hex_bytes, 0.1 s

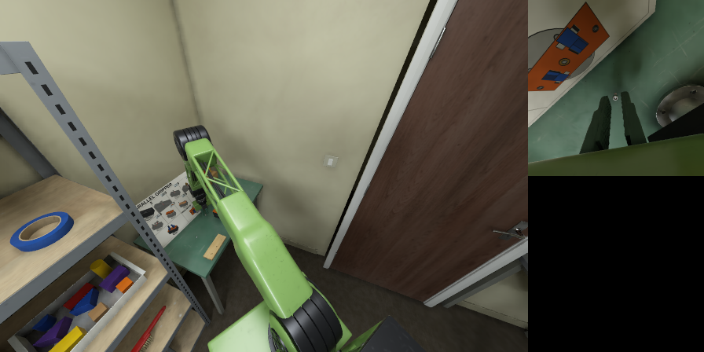R -417 982 825, 0 100 0, 79 0 61, 18. Base. Camera 1002, 0 61 79, 100 0 0

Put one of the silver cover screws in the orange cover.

8057FB830800800800D3D800800800
